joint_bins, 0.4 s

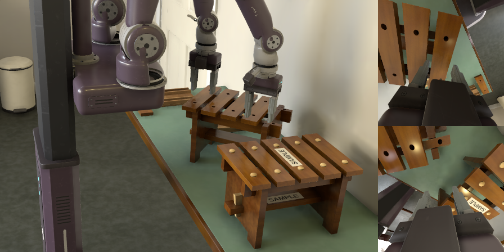R joints 5 4 57 87 1 32 -51, 400 -216 253, 0 1 -100, 72 -70 -1, 56. L joints -21 21 30 115 0 15 -114, 345 80 229, 0 0 -100, -72 70 0, 56. Torso joints 839. Base. Camera -278 -1428 842, 33 85 -42, 94 -34 5

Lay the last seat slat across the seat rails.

128 128 128 128 128 128 128 153 130 127 128 129 128 128 127 152 128 128 128 128
